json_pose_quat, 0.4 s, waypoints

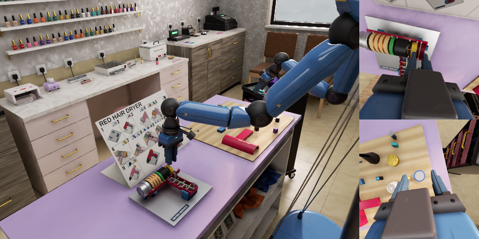R 533 -255 159, 50 -5 -86, -9 -100 0, 60. L 549 528 102, 0 8 -100, 0 -100 -8, 17. Base. Camera -43 1165 730, 57 -68 -46, -78 -63 -4
{"right": {"position": [0.533, -0.255, 0.159], "rotation": [0.014, 0.965, -0.044, 0.260], "gripper": 0.060}, "left": {"position": [0.549, 0.528, 0.102], "rotation": [0.040, -0.999, 0.001, 0.000], "gripper": 0.017}, "base": [0.000, 0.000, 0.000]}

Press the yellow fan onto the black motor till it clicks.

{"left": {"position": [0.547, 0.507, 0.082], "rotation": [0.043, -0.999, 0.001, 0.001]}, "base": [0.000, -0.001, 0.000]}
